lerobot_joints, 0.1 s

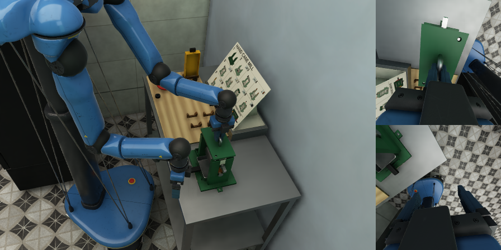R joints 8 0 110 0 -110 -8, 422 -266 221, 0 0 -100, 0 -100 0, 94. L joints -26 32 69 0 -102 -41, 567 -25 253, -1 0 -100, -92 -38 1, 11. Torso joints 830. Base. Camera 477 -899 1253, -4 68 -73, 99 12 6
{"right_j1.pos": 8.3, "right_j2.pos": -0.4, "right_j3.pos": 110.4, "right_j4.pos": 0.0, "right_j5.pos": -110.0, "right_j6.pos": -8.3, "right_grip.pos": 100, "left_j1.pos": -26.3, "left_j2.pos": 32.4, "left_j3.pos": 69.4, "left_j4.pos": 0.3, "left_j5.pos": -102.1, "left_j6.pos": -41.1, "left_grip.pos": 12, "t1.pos": 830.3, "forward.pos": 0.0, "left.pos": 0.0, "turn_left.pos": 0.0}

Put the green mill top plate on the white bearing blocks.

{"right_j1.pos": 8.3, "right_j2.pos": -0.5, "right_j3.pos": 110.5, "right_j4.pos": 0.0, "right_j5.pos": -110.0, "right_j6.pos": -8.3, "right_grip.pos": 100, "left_j1.pos": -26.2, "left_j2.pos": 32.3, "left_j3.pos": 68.1, "left_j4.pos": 0.3, "left_j5.pos": -100.7, "left_j6.pos": -41.2, "left_grip.pos": 0, "t1.pos": 830.4, "forward.pos": 0.0, "left.pos": 0.0, "turn_left.pos": 0.0}
